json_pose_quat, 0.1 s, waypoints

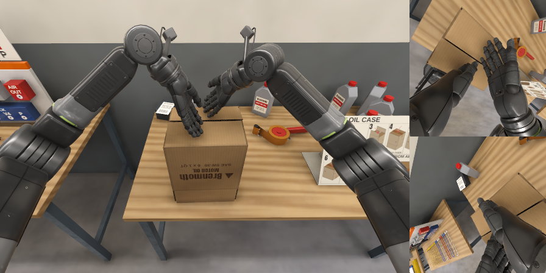R 570 37 1196, 8 97 -21, 53 -22 -82, 28, tips 56 104 74, 27 143 97, 5 151 106, -15 142 102, -41 122 86. L 481 -35 1199, -13 -94 -31, -22 -28 93, 29, tips 56 -104 74, 28 -144 96, 0 -151 104, -18 -144 98, -40 -122 86. Base. Head 0 43. Camera 75 0 1482, 72 0 -69, 0 -100 0
{"right": {"position": [0.570, 0.037, 1.196], "rotation": [0.594, -0.754, -0.191, -0.206], "gripper": 0.028, "thumb": [0.056, 0.104, 0.074], "index": [0.027, 0.143, 0.097], "middle": [0.005, 0.151, 0.106], "ring": [-0.015, 0.142, 0.102], "little": [-0.041, 0.122, 0.086]}, "left": {"position": [0.481, -0.035, 1.199], "rotation": [0.586, 0.800, -0.129, 0.012], "gripper": 0.029, "thumb": [0.056, -0.104, 0.074], "index": [0.028, -0.144, 0.096], "middle": [0.000, -0.151, 0.104], "ring": [-0.018, -0.144, 0.098], "little": [-0.040, -0.122, 0.086]}, "base": [0.000, 0.000, 0.000], "head": [-0.001, 0.759]}

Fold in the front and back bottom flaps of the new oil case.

{"right": {"position": [0.588, 0.036, 1.234], "rotation": [0.596, -0.754, -0.187, -0.203], "gripper": 0.029, "middle": [0.005, 0.154, 0.101], "ring": [-0.020, 0.146, 0.096], "little": [-0.044, 0.122, 0.085]}, "left": {"position": [0.466, -0.034, 1.233], "rotation": [0.590, 0.796, -0.133, 0.014], "gripper": 0.031, "thumb": [0.055, -0.103, 0.074], "index": [0.027, -0.144, 0.097], "middle": [0.007, -0.154, 0.100]}, "head": [-0.004, 0.759]}
